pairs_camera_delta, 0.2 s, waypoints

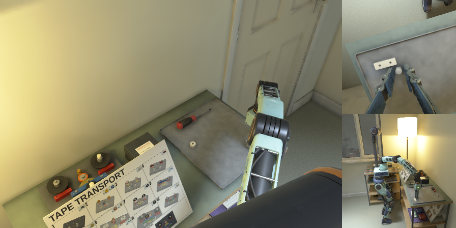R 343 116 1352, 1 71 70, -78 44 -44, 26. Base. Camera 1056, 0 -72 -70

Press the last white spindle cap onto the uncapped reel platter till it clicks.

position x=+0 y=+0 z=+0 rotation rx=+0.2 ry=-0.8 rz=+0.1 | base forward=+0 left=+0 turn_left=+0.0
